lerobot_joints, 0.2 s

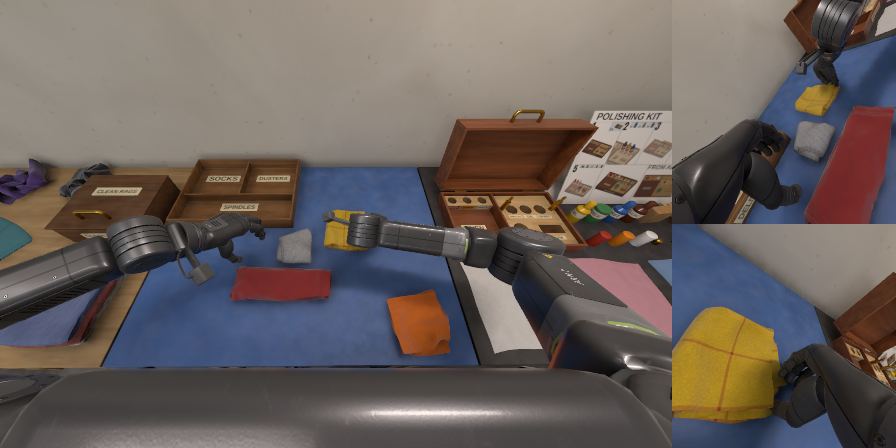R joints 54 26 -86 103 19 -98 102, 439 -107 18, -1 -7 -100, 89 -45 2, 33, tips 15 23 124, 21 71 125, 4 70 125, -12 70 122, -28 71 109. L joints 21 77 -41 138 47 -45 30, 338 214 142, 11 -8 -99, -81 57 -14, 58, tips 15 -10 124, 21 -83 125, 4 -84 125, -13 -84 122, -28 -86 109. Torso joints 363. Base. Head 0 54. Camera 66 2 624, 58 0 -82, 0 -100 0
{"right_j1.pos": 54.2, "right_j2.pos": 26.2, "right_j3.pos": -86.1, "right_j4.pos": 103.0, "right_j5.pos": 19.2, "right_j6.pos": -97.8, "right_j7.pos": 101.7, "right_grip.pos": 34, "right_thumb_x.pos": 14.9, "right_thumb_y.pos": 22.9, "right_thumb_z.pos": 124.2, "right_index_x.pos": 21.0, "right_index_y.pos": 71.2, "right_index_z.pos": 125.4, "right_middle_x.pos": 4.1, "right_middle_y.pos": 70.1, "right_middle_z.pos": 125.4, "right_ring_x.pos": -12.5, "right_ring_y.pos": 70.1, "right_ring_z.pos": 121.6, "right_little_x.pos": -27.9, "right_little_y.pos": 70.5, "right_little_z.pos": 109.3, "left_j1.pos": 21.1, "left_j2.pos": 77.3, "left_j3.pos": -41.2, "left_j4.pos": 138.3, "left_j5.pos": 46.9, "left_j6.pos": -45.0, "left_j7.pos": 29.8, "left_grip.pos": 61, "left_thumb_x.pos": 14.7, "left_thumb_y.pos": -10.3, "left_thumb_z.pos": 123.9, "left_index_x.pos": 20.9, "left_index_y.pos": -83.2, "left_index_z.pos": 125.1, "left_middle_x.pos": 4.3, "left_middle_y.pos": -83.5, "left_middle_z.pos": 124.7, "left_ring_x.pos": -12.6, "left_ring_y.pos": -84.0, "left_ring_z.pos": 121.6, "left_little_x.pos": -27.9, "left_little_y.pos": -86.0, "left_little_z.pos": 109.5, "t1.pos": 362.7, "forward.pos": 0.0, "left.pos": 0.0, "turn_left.pos": 0.0, "pan.pos": 0.0, "tilt.pos": 54.5}

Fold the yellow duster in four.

{"right_j1.pos": 55.5, "right_j2.pos": 26.7, "right_j3.pos": -86.7, "right_j4.pos": 103.9, "right_j5.pos": 20.4, "right_j6.pos": -98.1, "right_j7.pos": 102.1, "right_grip.pos": 37, "right_thumb_x.pos": 14.9, "right_thumb_y.pos": 21.9, "right_thumb_z.pos": 124.2, "right_index_x.pos": 21.1, "right_index_y.pos": 72.3, "right_index_z.pos": 125.4, "right_middle_x.pos": 4.1, "right_middle_y.pos": 71.1, "right_middle_z.pos": 125.3, "right_ring_x.pos": -12.1, "right_ring_y.pos": 72.0, "right_ring_z.pos": 121.2, "right_little_x.pos": -27.1, "right_little_y.pos": 73.6, "right_little_z.pos": 109.6, "left_j1.pos": 21.1, "left_j2.pos": 77.3, "left_j3.pos": -41.2, "left_j4.pos": 138.3, "left_j5.pos": 46.9, "left_j6.pos": -45.0, "left_j7.pos": 29.8, "left_grip.pos": 60, "left_thumb_x.pos": 14.8, "left_thumb_y.pos": -10.3, "left_thumb_z.pos": 123.9, "left_index_x.pos": 20.8, "left_index_y.pos": -83.0, "left_index_z.pos": 125.1, "left_middle_x.pos": 4.4, "left_middle_y.pos": -83.6, "left_middle_z.pos": 124.7, "left_ring_x.pos": -12.6, "left_ring_y.pos": -83.5, "left_ring_z.pos": 121.7, "left_little_x.pos": -27.8, "left_little_y.pos": -86.0, "left_little_z.pos": 109.5, "t1.pos": 362.7, "forward.pos": 0.1, "left.pos": 0.0, "turn_left.pos": 0.0, "pan.pos": 0.0, "tilt.pos": 54.4}
